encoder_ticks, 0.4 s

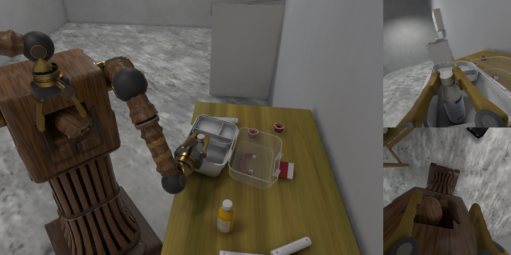R joints 159 18 72 119 -28 -73 80, 232 -25 287, 0 -1 -100, 0 -100 1, 100. L joints 117 -17 -6 88 -47 -100 -27, 395 347 132, -50 87 0, 87 50 2, 24. Torso joints 253. Camera 972 -125 758, -63 47 -61, 60 80 -1
3853,2247,2868,3401,1729,1217,2957,100,3374,1859,1984,3049,1513,911,1742,24,253

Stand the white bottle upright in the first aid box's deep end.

3853,2247,2868,3401,1729,1217,2957,100,3343,1861,1981,3032,1517,918,1755,0,253
